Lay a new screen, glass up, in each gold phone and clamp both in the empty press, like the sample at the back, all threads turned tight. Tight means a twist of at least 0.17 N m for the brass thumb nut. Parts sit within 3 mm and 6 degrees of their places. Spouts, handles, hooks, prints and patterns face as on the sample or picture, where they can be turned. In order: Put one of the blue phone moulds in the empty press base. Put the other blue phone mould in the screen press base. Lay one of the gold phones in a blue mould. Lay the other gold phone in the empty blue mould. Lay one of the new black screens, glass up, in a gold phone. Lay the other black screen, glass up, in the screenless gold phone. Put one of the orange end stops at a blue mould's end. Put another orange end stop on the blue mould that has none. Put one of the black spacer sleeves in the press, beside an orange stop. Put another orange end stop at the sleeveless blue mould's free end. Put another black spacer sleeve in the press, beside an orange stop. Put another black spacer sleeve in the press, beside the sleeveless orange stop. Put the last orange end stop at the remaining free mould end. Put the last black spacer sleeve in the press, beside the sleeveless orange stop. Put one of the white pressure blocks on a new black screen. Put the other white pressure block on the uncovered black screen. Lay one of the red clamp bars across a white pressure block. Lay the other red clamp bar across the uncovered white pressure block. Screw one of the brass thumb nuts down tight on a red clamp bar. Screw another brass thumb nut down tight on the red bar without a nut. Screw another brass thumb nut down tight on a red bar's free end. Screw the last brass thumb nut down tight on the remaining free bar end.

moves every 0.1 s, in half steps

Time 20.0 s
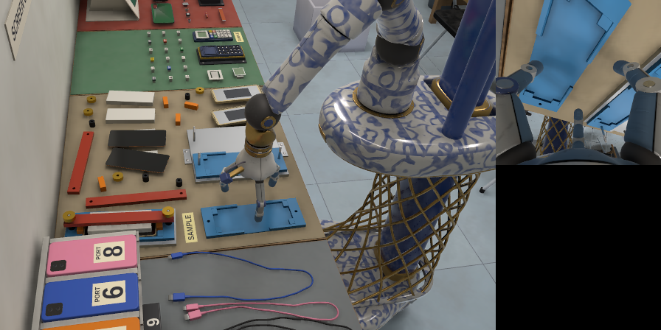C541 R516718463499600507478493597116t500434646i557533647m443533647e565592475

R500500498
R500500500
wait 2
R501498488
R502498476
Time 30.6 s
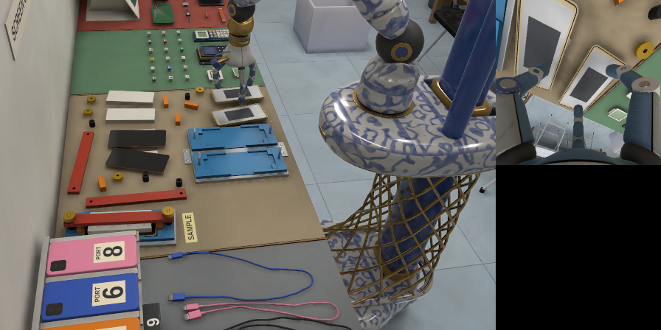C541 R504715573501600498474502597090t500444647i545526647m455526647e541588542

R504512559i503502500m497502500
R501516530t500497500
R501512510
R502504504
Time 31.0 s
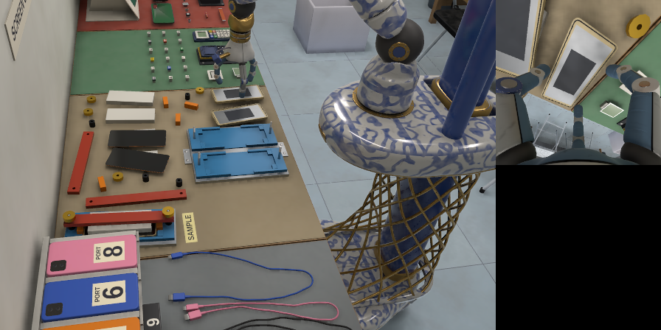C541 R505718581501600498474502597094t500445647i547528647m453527647e540591547

hold
hold
hold
R498502500500498500500
R496506500
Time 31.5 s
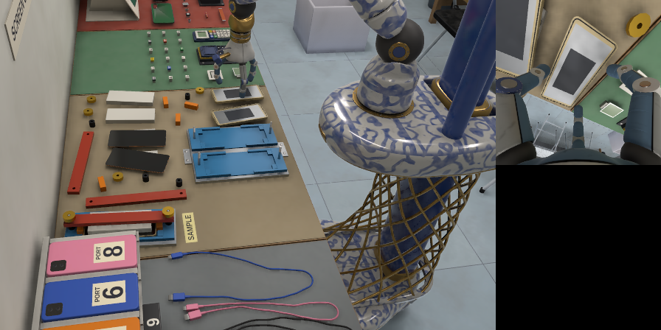C541 R505718582500600499473501596095t500444647i548528647m452527647e539591547

R498514500
R500520500
R500514500
hold
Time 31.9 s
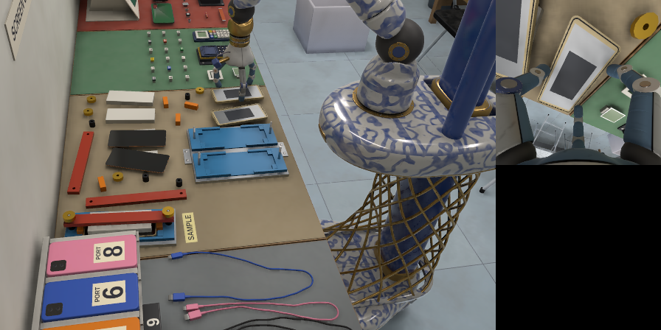C541 R504722582501600499473501596095t500444647i548528647m452528647e538593548

hold
Rt500501500i498498500m502499500
Ri493495500m507496500
Ri490494500m510494500
Ri490494500m510494500
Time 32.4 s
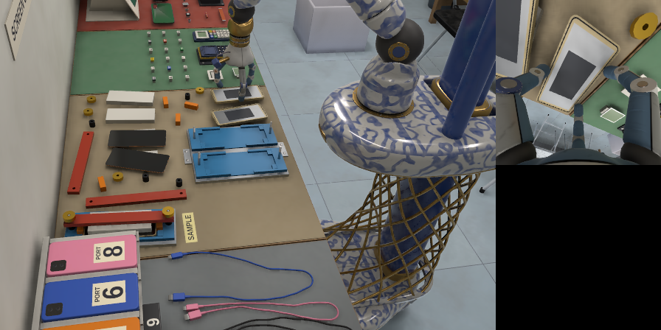C541 R504722582500600499473501596086t500444647i542525647m458525647e538593548

R500502498i490494500m510494500
Rt500503500i498498500m502498500
Rt500509500i493495499m507495499
Rt500514499i488491497m512491497
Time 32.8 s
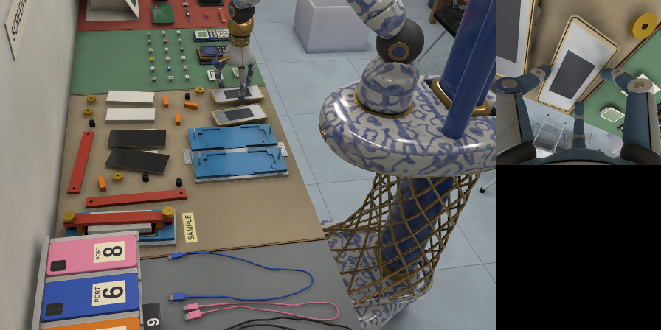C541 R504721582500600499473501596078t500448647i538524646m462524647e538593548

Rt500514499i486490497m514490497
R500502498
hold
hold
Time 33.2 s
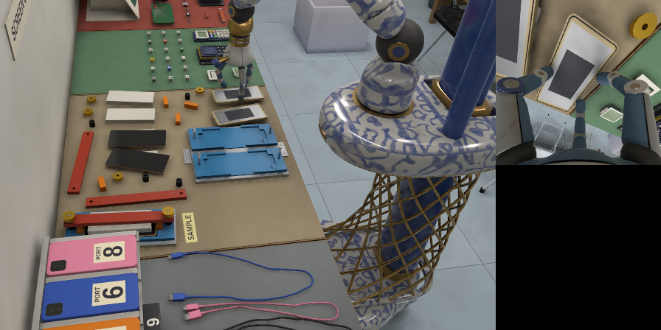C541 R504721582501600499473501596068t500450647i530523646m470523646e538593548

R500490496
R499480490
R499478472
R499482450
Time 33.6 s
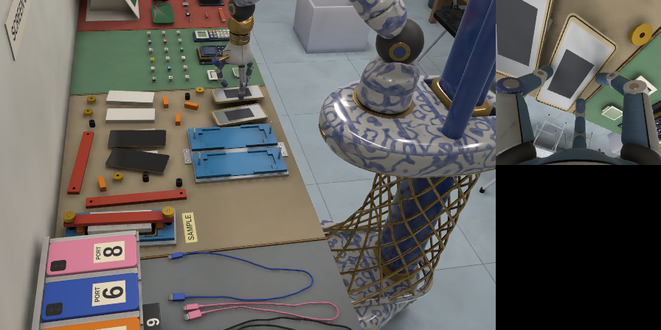C541 R504718579500600499473501596066t500449647i529522645m471522646e539591546

R496484425
R495486407
R496488399500502500500
R497490395500506498500
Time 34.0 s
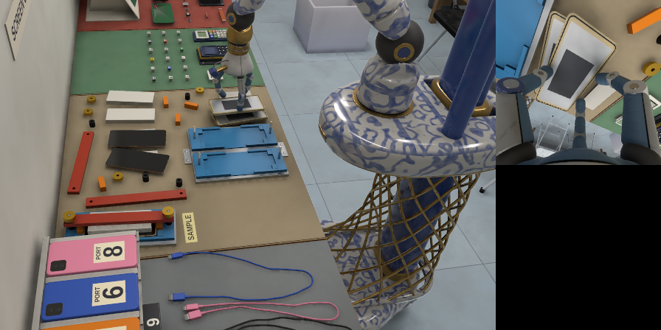C541 R504715557500600499475501597066t500449647i529522645m471522646e542586534

R494492397500508500500
R494494397500506500500
R496496405500506500500
R495500413500506500500
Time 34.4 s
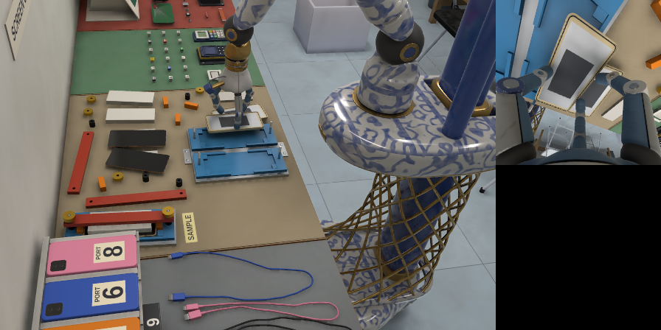C541 R503714537500600500479500598066t500449647i529522645m471522646e545584519

R498508439
R499514468
R499510488
hold
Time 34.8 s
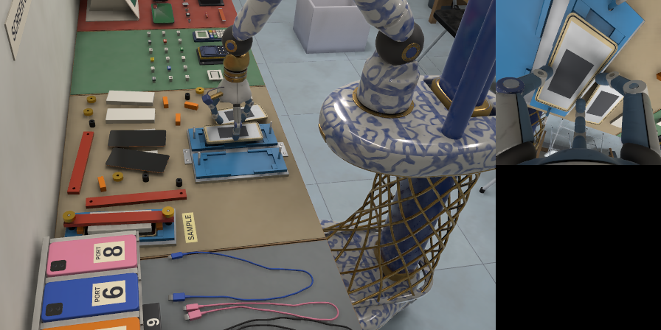C541 R503717528500600500480500598066t500449647i529522645m471522646e544586514

R500500500
R500500500500502500500
hold
hold
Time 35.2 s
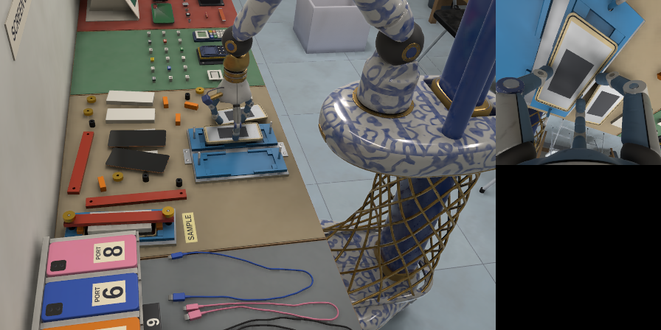C541 R503717528500600500481500598066t500449647i529522645m471522646e544586514

R500502502498500500500
R500504504
R502504504
R502504502
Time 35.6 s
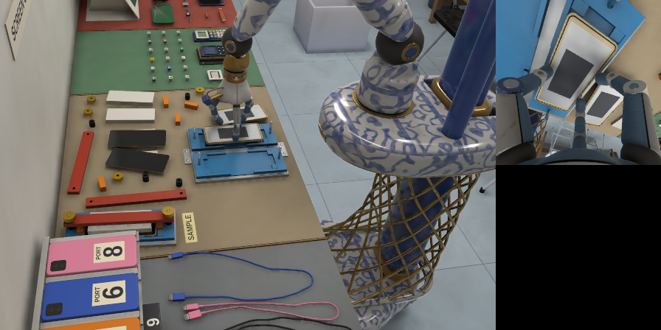C541 R503718529500600500481500598066t500449647i529522645m471522646e543586515

R500504500498500500500
R500504500
R500504500
R500504500
